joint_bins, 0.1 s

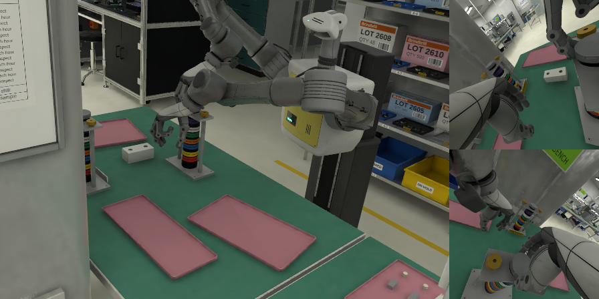R joints 125 57 -96 115 -92 76 -86, 519 -77 232, 0 0 -100, 98 -17 0, 43, tips 14 20 134, 27 79 135, 6 78 135, -11 46 60. L joints 106 56 -96 117 75 -44 54, 636 32 162, 0 0 -100, -77 64 0, 36, tips 14 -24 134, 26 -76 136, 6 -76 135, -11 -43 71. Torso joints 577. Base. Camera 1110 1216 755, -44 -79 -43, -89 45 9

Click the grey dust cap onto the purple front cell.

128 128 128 128 128 128 128 69 127 116 133 128 134 129 128 133 130 128 128 128 128 128 128 128 128 128 128 89 128 128 128 128 128 128 128 128 128 128 128 128 128 128 128 128
